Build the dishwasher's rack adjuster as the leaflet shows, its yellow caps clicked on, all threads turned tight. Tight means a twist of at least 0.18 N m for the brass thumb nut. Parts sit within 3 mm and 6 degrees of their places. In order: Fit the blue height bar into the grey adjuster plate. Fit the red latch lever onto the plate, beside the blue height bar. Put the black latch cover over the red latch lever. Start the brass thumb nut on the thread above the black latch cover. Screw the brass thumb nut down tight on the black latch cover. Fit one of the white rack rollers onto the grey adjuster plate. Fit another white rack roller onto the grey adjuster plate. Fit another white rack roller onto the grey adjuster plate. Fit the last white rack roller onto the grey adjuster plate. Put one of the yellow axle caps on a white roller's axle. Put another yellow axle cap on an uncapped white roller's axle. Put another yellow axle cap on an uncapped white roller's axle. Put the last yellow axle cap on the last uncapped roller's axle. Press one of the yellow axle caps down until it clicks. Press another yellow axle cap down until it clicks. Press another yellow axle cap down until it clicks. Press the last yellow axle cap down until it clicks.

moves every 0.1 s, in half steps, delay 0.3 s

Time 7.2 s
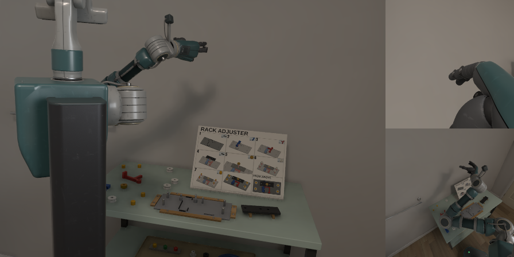C513 R497492582500484599599515503096t515488623i524605624m506606625r490540566l479539560e411550549

hold
hold
hold
hold
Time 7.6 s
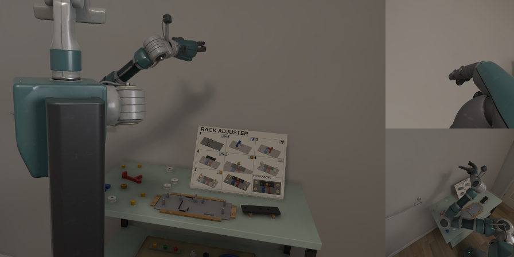C513 R496492582500484599599515503096t515488623i524605624m506606625r490540566l479539560e411551548

R495496496501500498500
R492490497502500494500e513522506
R488484498504500489500e526538511
R481480500506498483500e536548512
R469476504507496479500e543558510
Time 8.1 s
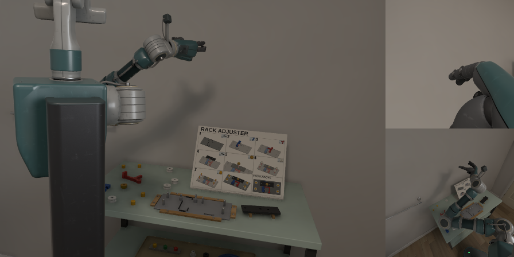C513 R495491582499484599599513503096t515488623i524605624m506606625r490540566l479539560e411552549

R454474506506494475500e554568509
R437476511506490470500e563578506
R420484518504486463500e576584500
R403498527501480460500e589590494
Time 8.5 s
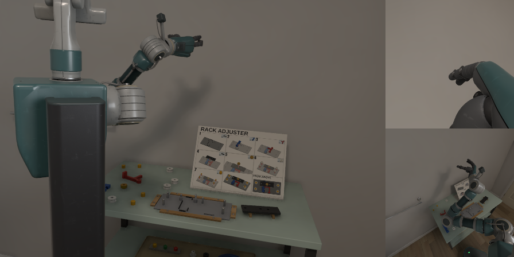C513 R489486584495481598600499505096t515488623i524605624m506606625r490540566l479539560e420563551

R384518533496476456500e600592485
R367544538488472454500e609588477
R355574538482468452500e616582467
R349608536474464451500e621574458
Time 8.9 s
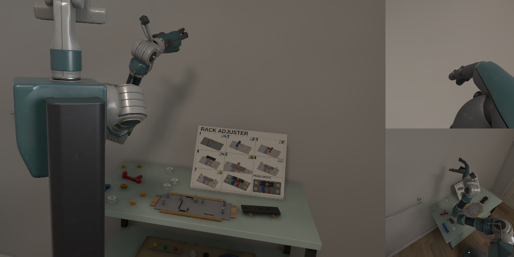C513 R473485589480483597596476515096t515488623i524605624m506606625r490540566l479539560e432576550

R351642531467460453500e626562451
R361676519459460453500e628550445
R377704503454462455500e626536443
R398724485449466458500e623522442
